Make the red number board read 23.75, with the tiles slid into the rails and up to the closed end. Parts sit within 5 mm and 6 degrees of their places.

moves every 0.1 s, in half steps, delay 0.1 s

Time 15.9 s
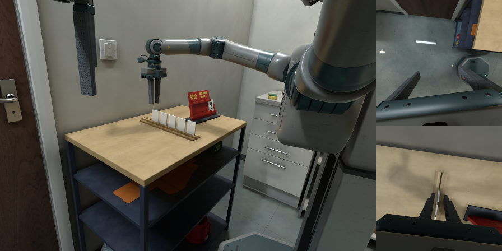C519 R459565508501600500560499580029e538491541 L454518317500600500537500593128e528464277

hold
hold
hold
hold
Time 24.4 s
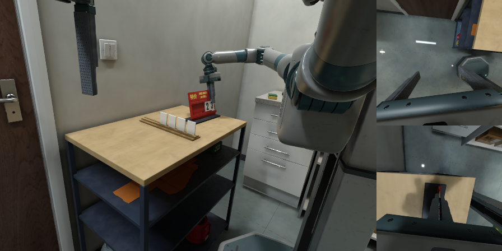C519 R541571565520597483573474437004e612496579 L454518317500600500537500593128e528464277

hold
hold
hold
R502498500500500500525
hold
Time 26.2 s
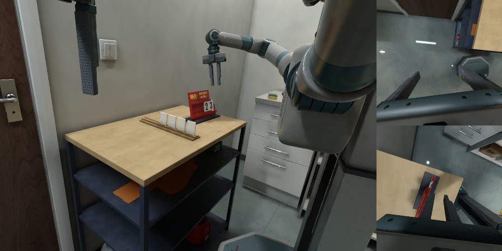C519 R541540556516598487589480459029e614485577 L454518317500600500537500593128e528464277

R393474385497428516500
R381502388497428516500
R374522393497428516500
R370536399499428516500e363490455
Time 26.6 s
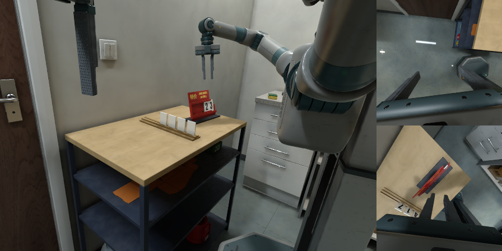C519 R526533538512599491599488498029e597477572 L454518317500600500537500593128e528464277

R369548403501428516500
R369556407501428514500
R371564411503428514500
R371570413503428514500e369530435
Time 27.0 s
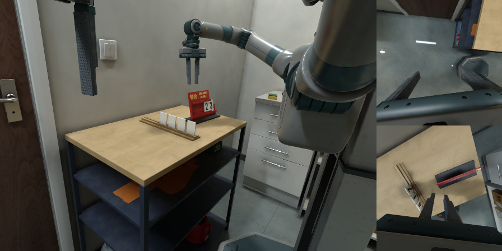C519 R504539522507600495592495538029e575476564 L454518317500600500537500593128e528464277

R372576417503432512500e373536430
R376582422503438510500
R391584431503454508500
R410582443504470506500
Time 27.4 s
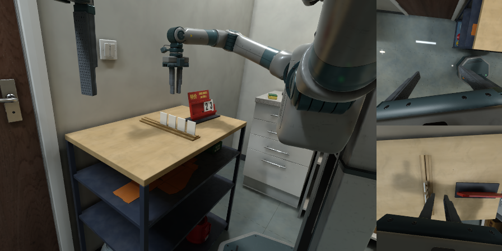C519 R483551507503600498571499571029e554481553 L454518317500600500537500593128e528464277

R439574463
R465562481
R486544495
R496528500
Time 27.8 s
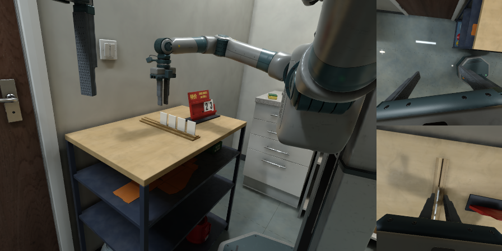C519 R471564499501600500561499580029e542488545 L454518317500600500537500593128e528464277

R500514502
hold
hold
hold
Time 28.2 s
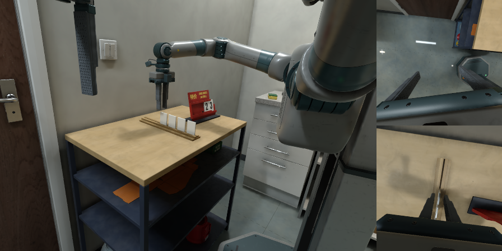C519 R470567499500600500561500579029e541491545 L454518317500600500537500593128e528464277

hold
hold
hold
R504498502
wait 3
R504512502
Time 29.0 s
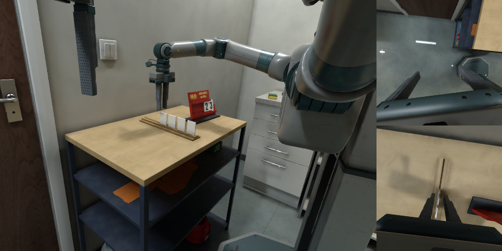C519 R470567499500600500561500579029e542491545 L454518317500600500537500593128e528464277

R504528502
R504542502
R504546502
R502542500500500502500e496520500
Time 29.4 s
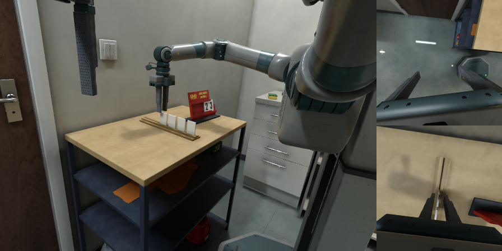C519 R470573500500600500561500579029e541494545 L454518317500600500537500593128e528464277

R504534500
R504522500
hold
hold
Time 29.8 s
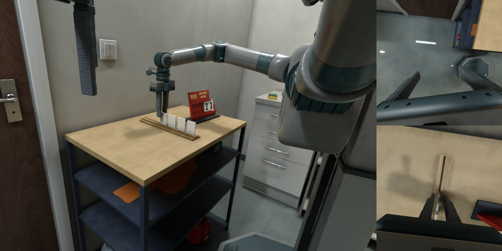C519 R471578500500600500561500579029e541495546 L454518317500600500537500593128e528464277

hold
hold
R502498500500500500471
hold
hold
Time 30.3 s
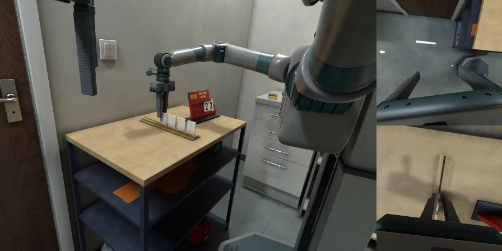C519 R470578500500600500561500579009e541496546 L454518317500600500537500593128e528464277

hold
R502488502
R502468502
R518444505
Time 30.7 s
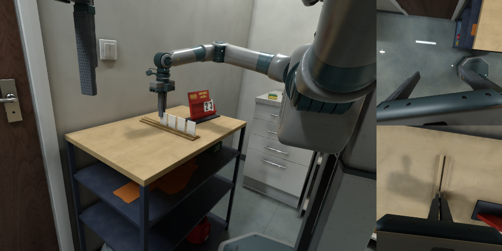C519 R470577500500600500561500579004e541496546 L454518317500600500537500593128e528464277

R543428512
R578424524498502500500
R611430539498504500500
R632440553496516498500e604460573
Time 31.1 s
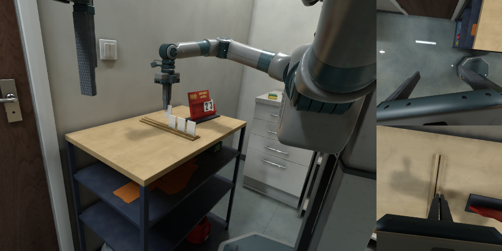C519 R478566502499600500561500579004e546490549 L454518317500600500537500593128e528464277

R641448564496536494500e614468574
R641454570495556490500e617476568
R635460573495570488500e621486564
R628466579493576485500e624492558
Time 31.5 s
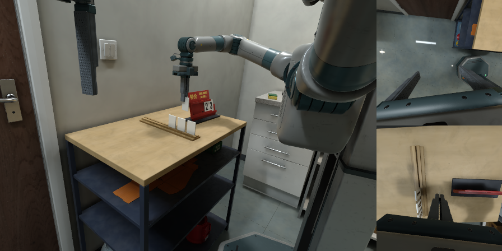C519 R499558512501600498576500565004e565484562 L454518317500600500537500593128e528464277

R626468584495580484500
R621472590495582484500
R617474596497582482500
R612478601499582482500e622514534
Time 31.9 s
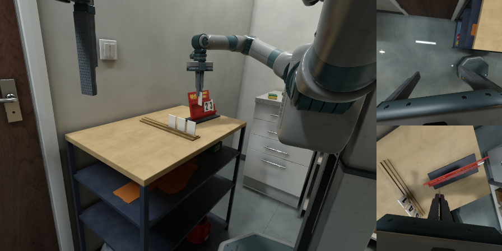C519 R519553526507600493597495526004e586483571 L454518317500600500537500593128e528464277

R606480607499582482500e616514526
R601484611502582480500
R595492614504580478500
R591502618504578478500
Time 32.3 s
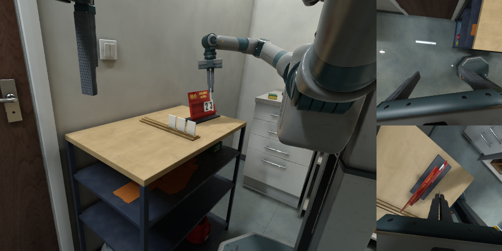C519 R536550543513598488597485480004e606486577 L454518317500600500537500593128e528464277

R584512623506576478500
R575530614506564480500
R562550595505544486500
R547560566505526492500e536528503
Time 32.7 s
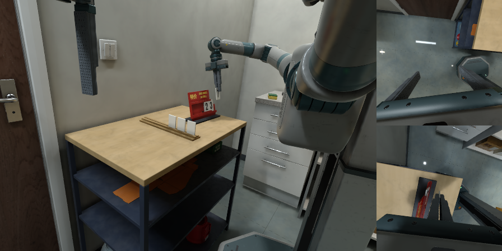C519 R549553562518597483579475443004e620492579 L454518317500600500537500593128e528464277

R531558535
R519544514
R510528501
R506516498500500500500
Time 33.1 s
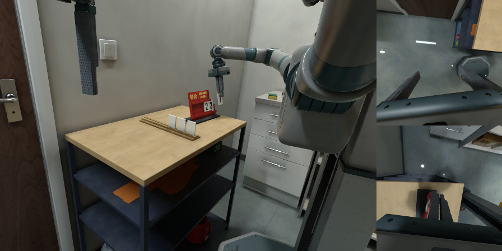C519 R554562569519597483573475437004e626497579 L454518317500600500537500593128e528464277

hold
hold
hold
hold
hold
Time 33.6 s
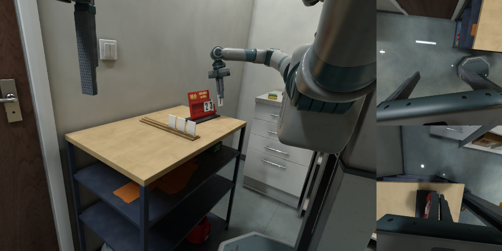C519 R554563568519597483573474437004e626498579 L454518317500600500537500593128e528464277

hold
hold
R500498498
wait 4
R495510508
R487522517
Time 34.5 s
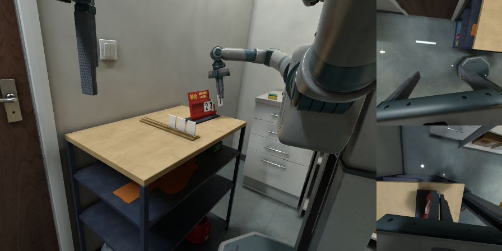C519 R554563568519597483573474437004e626498579 L454518317500600500537500593128e528464277

R482530525
R478532526
R480530522
R483524517
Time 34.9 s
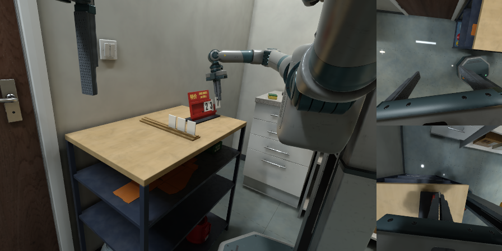C519 R550568572520597483573474437004e623498579 L454518317500600500537500593128e528464277

R486516505
R484508495
R483504487
R484500481
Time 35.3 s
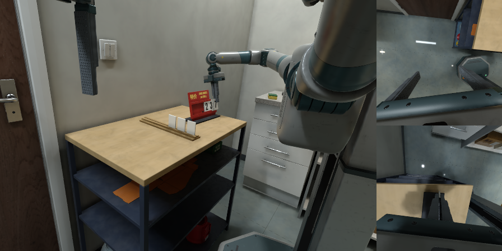C519 R548571573519597483573474437004e620498580 L454518317500600500537500593128e528464277

R480500476
R478498472
R474498470
R475498468e468486497
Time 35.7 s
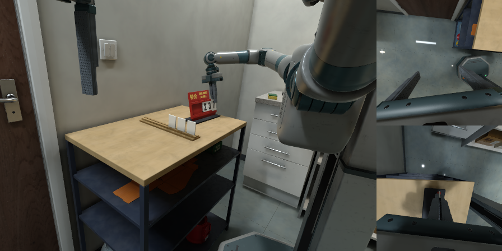C519 R544571569520597483573474437004e616498579 L454518317500600500537500593128e528464277

R476498470
R480498474
R487500483
hold
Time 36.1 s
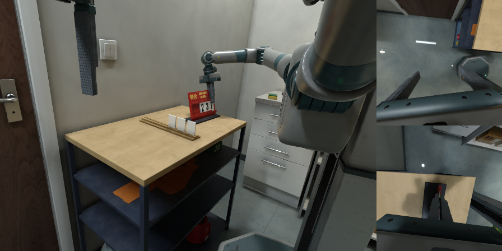C519 R540571564520597483573474437004e612496579 L454518317500600500537500593128e528464277

hold
hold
hold
R502498500500500500525
hold
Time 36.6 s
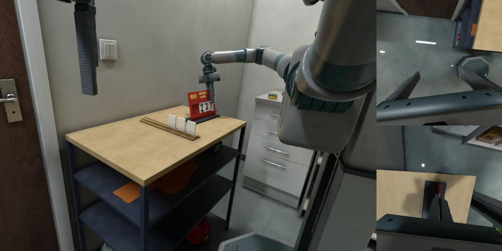C519 R540571564520597483573474437004e611495579 L454518317500600500537500593128e528464277

hold
hold
R502488502
R499468508
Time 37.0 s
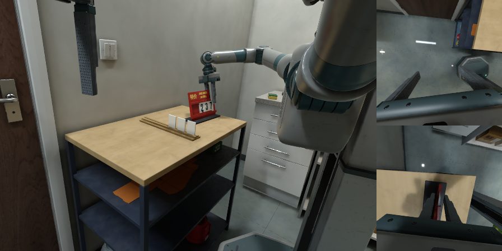C519 R540571564520597483573474437029e611495579 L454518317500600500537500593128e528464277

R503438508500498502500
R514410499500494502500
R526384482500484504500
R533366461497468510500e531458492
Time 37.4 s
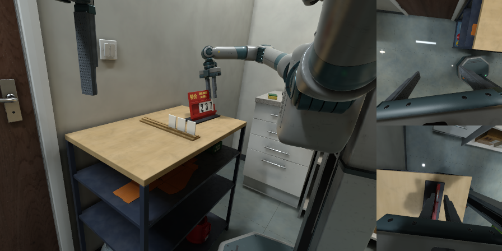C519 R540561565519597483575475439029e612494579 L454518317500600500537500593128e528464277

R529362434497452514500e523458492
R520370407495440516500e507452489
R502392382497432516500e479448486
R479422364497430516500
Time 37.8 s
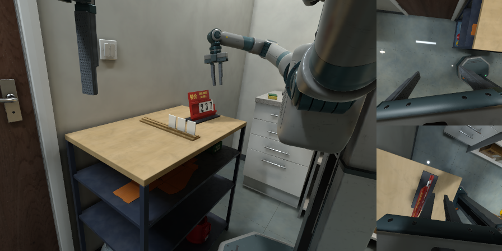C519 R544539554515598487590481461029e617487578 L454518317500600500537500593128e528464277

R460456350497428516500
R446486345497428516500e404454476
R436512344497428514500e388458471
R430530348499428514500e373466464
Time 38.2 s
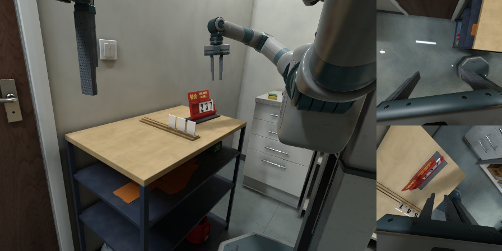C519 R538532530511599492599489500029e607479575 L454518317500600500537500593128e528464277

R424544351499428514500e363476459
R421556355499426514500e356486450
R421564359499426512500e352496444
R421572363501426512500e349508436
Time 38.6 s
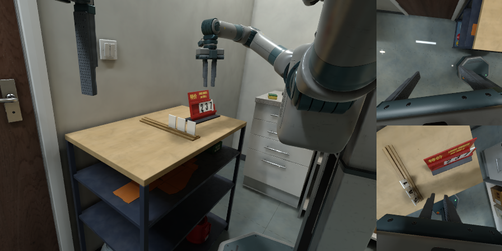C519 R525539507506600496592496540029e587473568 L454518317500600500537500593128e528464277

R421578365501430512500e349518428
R420584369501436510500e352528420
R427586382501448508500
R438586399502464506500
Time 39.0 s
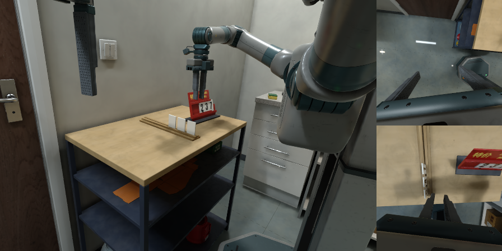C519 R512551485502600500570499571029e562474557 L454518317500600500537500593128e528464277

R456580424500480504500
R474570452
R488552477
R497534492
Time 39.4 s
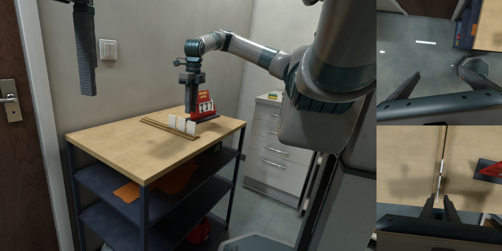C519 R505564473501600500561499579029e547481547 L454518317500600500537500593128e528464277

R500520498
hold
hold
hold
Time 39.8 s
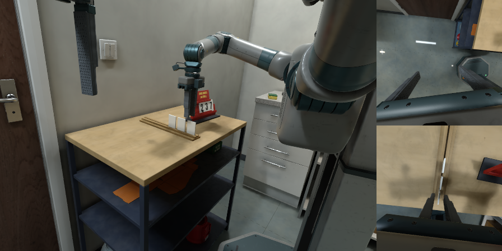C519 R505567473500600500561500579029e545484546 L454518317500600500537500593128e528464277

hold
hold
hold
R504498502
hold
hold
R504498502
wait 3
R502514500
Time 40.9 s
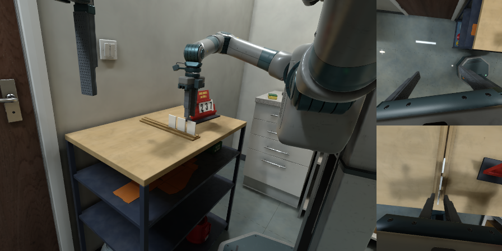C519 R505567473500600500561500579029e545484546 L454518317500600500537500593128e528464277

R502528500
R504542500e490522497
R504544500500498502500
R504542502
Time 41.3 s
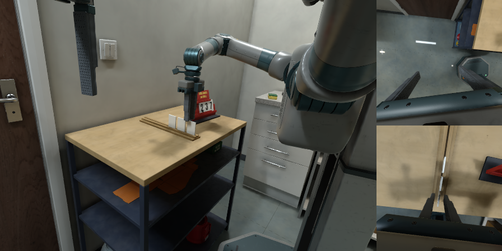C519 R505572473500600500561500579029e544486546 L454518317500600500537500593128e528464277

R504536500
R502522500500500500500
R502512500
hold
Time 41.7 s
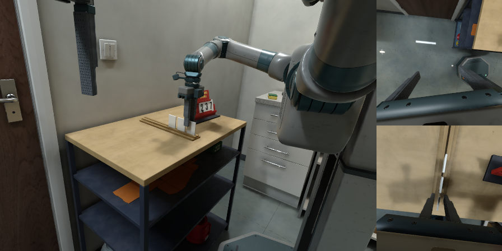C519 R505578473500600500561500579029e543489546 L454518317500600500537500593128e528464277

hold
hold
R504498502500500500471
hold
hold
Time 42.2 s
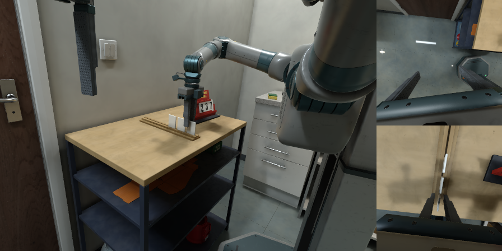C519 R505578473500600500561500579025e543490546 L454518317500600500537500593128e528464277

R502498500
R502494500
R502478500
R504458504
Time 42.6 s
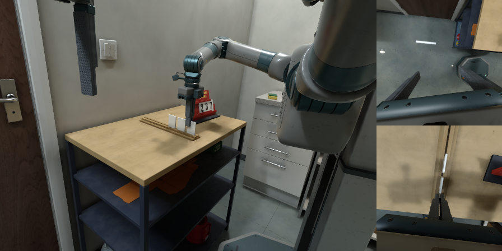C519 R505578473500600500561500579004e543490546 L454518317500600500537500593128e528464277

R514438525500506500500
R528428552498514500500
R545432588496534496500e589466565
R559444615495552494500e614478581
